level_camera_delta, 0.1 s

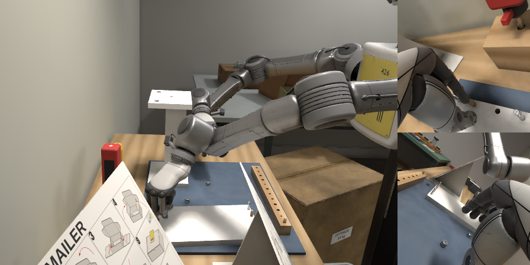R 63 495 1147, 4 88 -47, 12 -48 -87, 98, tips 9 -6 134, 25 109 135, 7 108 136, -11 109 131. L -68 533 806, 2 100 -3, 62 1 79, 5, tips 16 -35 134, 17 -65 134, 7 -47 80, -11 -44 71. Base. Camera 590, 2 35 94, 100 -6 0

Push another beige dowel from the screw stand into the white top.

R499500500500500500501t500499500m500500500r500500500 L502507502501500499501t499500500i500499501m500500500r500500500 B500500500
